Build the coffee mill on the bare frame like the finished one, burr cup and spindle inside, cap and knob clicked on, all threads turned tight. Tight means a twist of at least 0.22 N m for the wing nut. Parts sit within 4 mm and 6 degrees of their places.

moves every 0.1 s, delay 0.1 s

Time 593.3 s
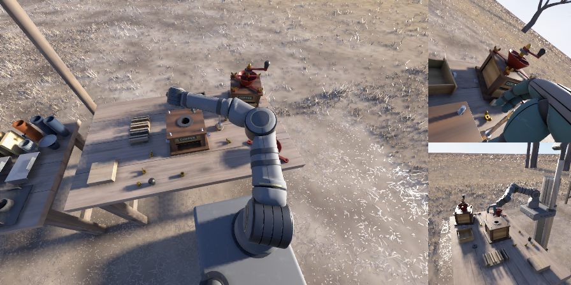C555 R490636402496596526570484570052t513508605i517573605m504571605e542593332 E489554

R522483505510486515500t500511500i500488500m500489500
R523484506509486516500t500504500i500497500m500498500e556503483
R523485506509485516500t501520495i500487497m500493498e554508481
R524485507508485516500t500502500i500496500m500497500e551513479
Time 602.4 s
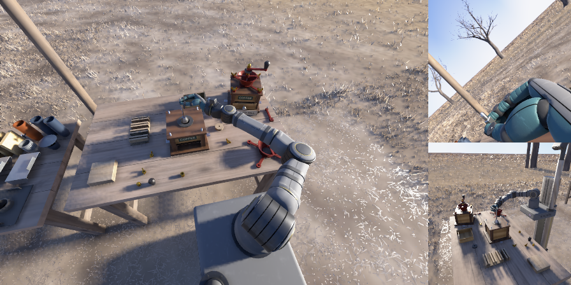C555 R472621392402500482482501598003t513530604i517544605m504546605e578622320 E489554

R502518500498500501500
R502513500499500501500
R501506500
R500501500
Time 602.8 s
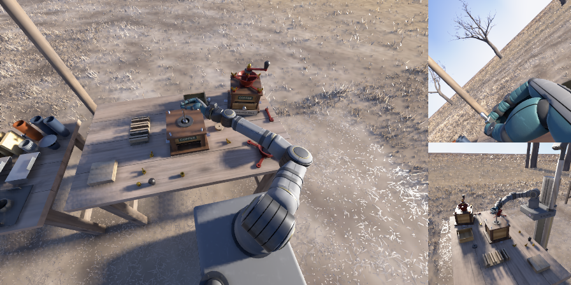C555 R472627392402499482482502598003t513530604i517544605m504546605e578626319 E489554

hold
hold
Rt502509497i500495498m500497498
Rt499500500i500499500m500499500
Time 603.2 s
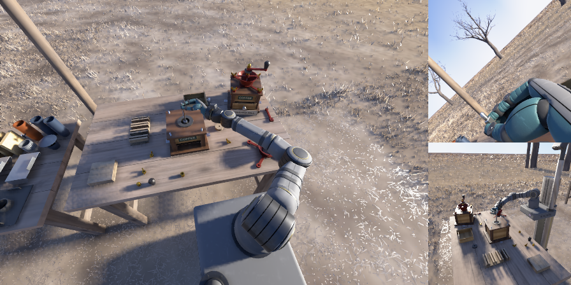C555 R472627392402499483483502598003t513530604i517544605m504546605e578627319 E489554

Rt500499500i500501500m500501500
Rt500498500i500501500m500502500
Rt501498500i500502500m500503500
Ri500503500m500503500
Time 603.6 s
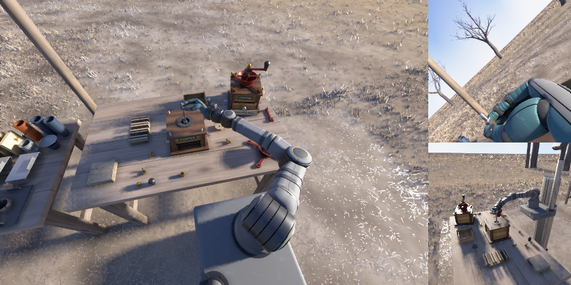C555 R472627393402499483483502598007t512528604i518546605m504548606e578627319 E489554

Rt500498500
Rt500500499i500504500m500502500
Rt500501500
Ri500503500
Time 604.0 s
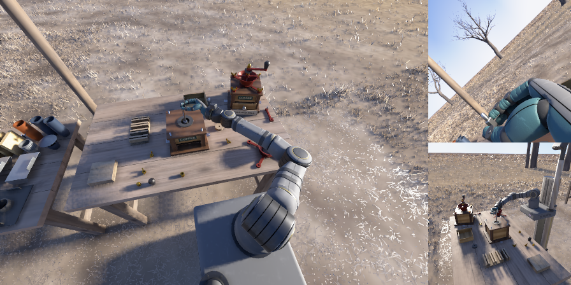C555 R472627393402499483483502598011t513526604i518549605m504550606e578627319 E489554

hold
hold
Rt500495500i500506500m500506499
Rt500489500i500511500m500511500
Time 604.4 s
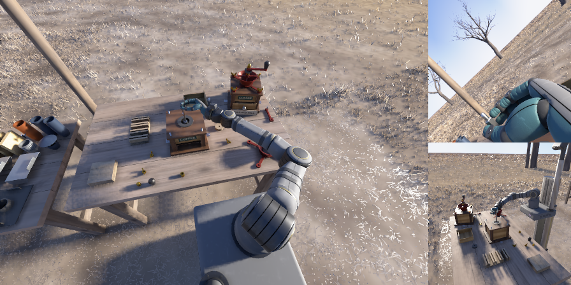C555 R472627393402499483483502598012t513527604i518552605m504551606e578627319 E489554

Rt500487500i500513500m500513500
R502499501
R512496502m500505500
R522491504500501499500
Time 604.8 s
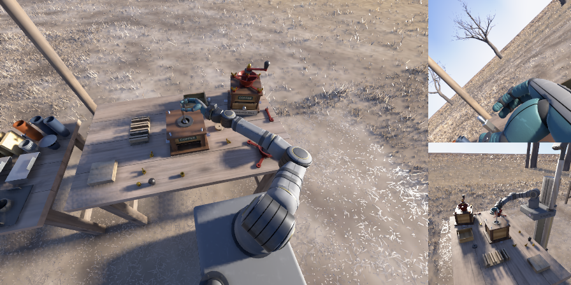C555 R472627393402499482482502598037t513515604i518564605m504564605e578626319 E489554

R522480503501503496500
R518469500501506492500
R520461495502510487500
R528458491502513484500
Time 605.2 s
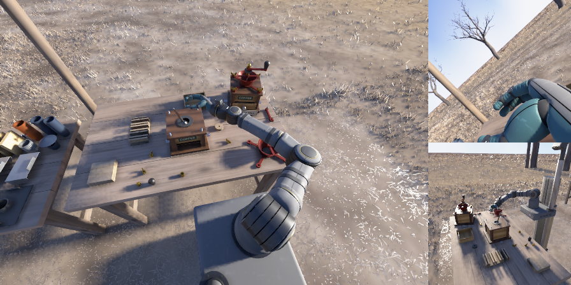C555 R479622393401503486486502599039t513513604i518565605m504566606e582619317 E489554

R539464488501514482500
R546472486500514482500
R551481485499514482500
R553488485499514482500
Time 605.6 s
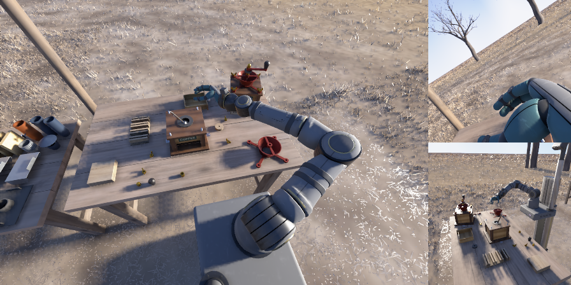C555 R491609390403523502503502600040t513513604i518565605m504566606e589589306 E489554

R554494485498514481500
R554499485497514481500
R553503485496514481500
R553506485495514482500
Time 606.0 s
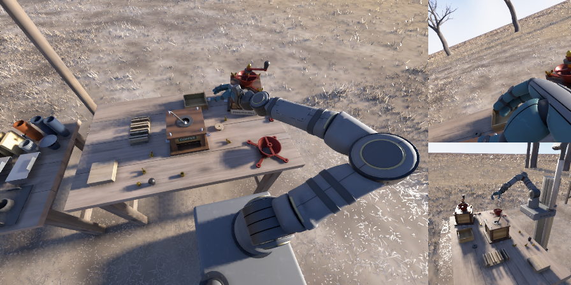C555 R510607385412544518521502598040t513513604i518565605m504566606e585567286 E489554

R552509486494514482500
R552511486494514483500
R551514487493514483500
R550517487492514483500
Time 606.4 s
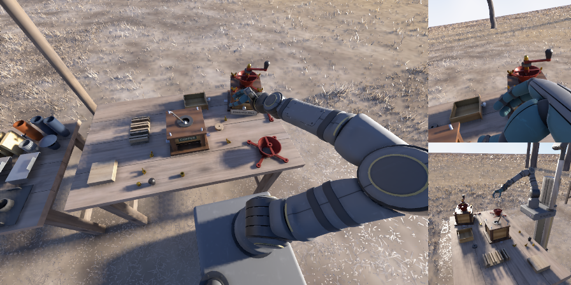C555 R530610380428563529538501592040t513513604i518565605m504566606e573555271 E489554

R549520488491514483500
R548523488491514484500
R546526489490514484500
R544530489489514485500
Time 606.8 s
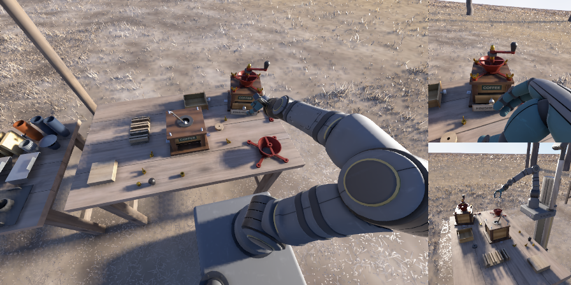C555 R550619375450581532556501583040t513513604i518565605m504566606e556547267 E489554

R542533490488514485500
R540537491488514486500
R537540493488514486500
R534543494487515486500
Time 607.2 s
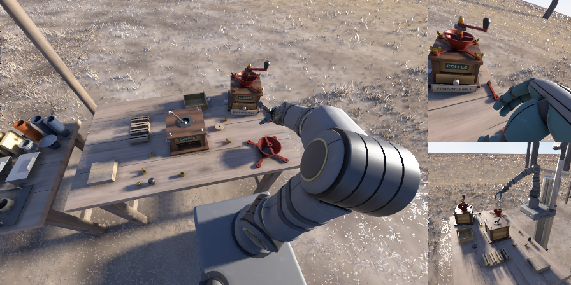C555 R563629371468591528568501574040t513513604i518565605m504566606e545545273 E489554

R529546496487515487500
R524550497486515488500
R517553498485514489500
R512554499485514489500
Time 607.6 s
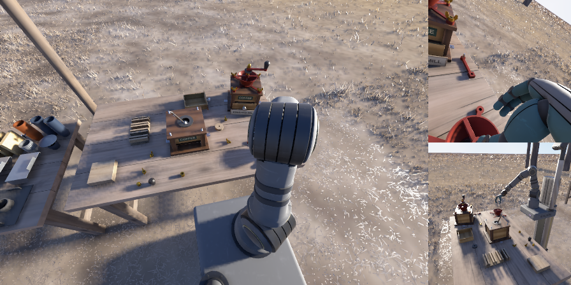C555 R575645368487598516580501560040t513513604i518565605m504566606e530550292 E489554

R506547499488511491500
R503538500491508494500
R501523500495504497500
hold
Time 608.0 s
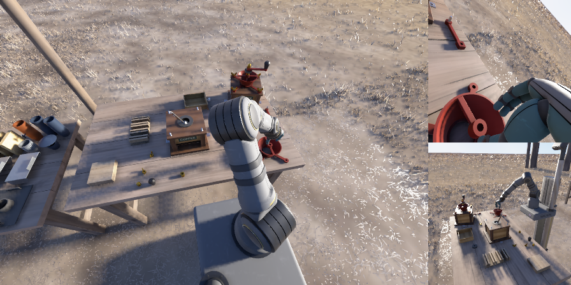C555 R578662367499600502588500548040t513513604i518565605m504566606e516564309 E489554

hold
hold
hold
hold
